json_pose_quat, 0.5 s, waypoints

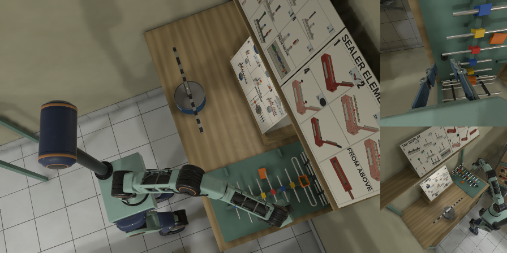R 643 -317 113, 30 4 -95, -12 99 0, 42. Base. Camera 370 -372 1782, 0 33 -94, 94 -32 -11
{"arm": {"position": [0.643, -0.317, 0.113], "rotation": [0.153, -0.060, 0.986, 0.008], "gripper": 0.042}, "base": [0.000, 0.000, 0.000]}

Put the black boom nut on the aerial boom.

{"arm": {"position": [0.669, -0.311, 0.040], "rotation": [0.153, -0.056, 0.987, 0.008]}}
